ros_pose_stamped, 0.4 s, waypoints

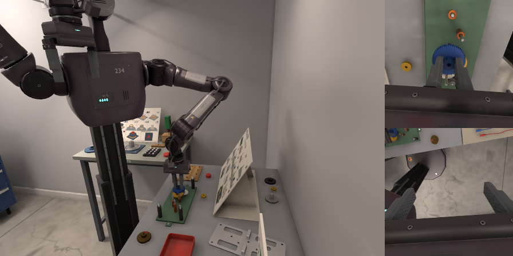R 333 -136 606, 0 0 -100, 59 -81 0, 110. L 253 184 97, 0 0 -100, -76 -65 0, 17. Base. Camera 962 -231 622, -78 56 -30, 60 80 -5
right_pose: {position: {x: 0.3328, y: -0.1359, z: 0.6059}, orientation: {x: 0.950, y: 0.311, z: 0.000, w: 0.001}}
right_gripper: {position: 0.1100}
left_pose: {position: {x: 0.2525, y: 0.1840, z: 0.0974}, orientation: {x: -0.909, y: 0.417, z: 0.002, w: 0.002}}
left_gripper: {position: 0.0174}
base: {forward: 0.0000, left: 0.0000, turn_left: 0.000}

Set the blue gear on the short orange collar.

right_pose: {position: {x: 0.3338, y: -0.1363, z: 0.6055}, orientation: {x: 0.950, y: 0.311, z: 0.000, w: 0.001}}
left_pose: {position: {x: 0.2524, y: 0.1834, z: 0.0885}, orientation: {x: -0.907, y: 0.421, z: 0.003, w: 0.001}}
left_gripper: {position: 0.0000}
base: {forward: 0.0000, left: 0.0001, turn_left: 0.000}
